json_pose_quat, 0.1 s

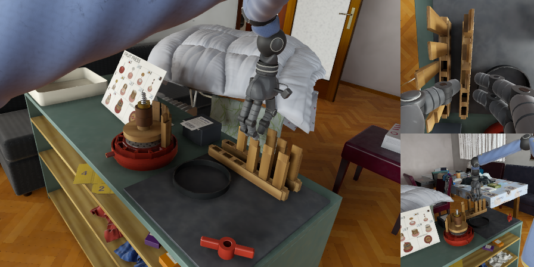R 889 -120 190, 0 0 -100, -100 -4 0, 21, tips 0 -23 177, 15 21 178, -15 21 178. Base. Camera 229 -636 600, 57 68 -47, 78 -62 6
{"arm": {"position": [0.889, -0.120, 0.190], "rotation": [0.001, -0.720, 0.693, -0.001], "gripper": 0.021, "thumb": [0.000, -0.023, 0.177], "index": [0.015, 0.021, 0.178], "middle": [-0.015, 0.021, 0.178]}, "base": [0.000, 0.000, 0.000]}

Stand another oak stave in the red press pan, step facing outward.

{"arm": {"position": [0.889, -0.120, 0.182], "rotation": [0.001, -0.720, 0.694, -0.001], "thumb": [0.000, -0.022, 0.177]}}
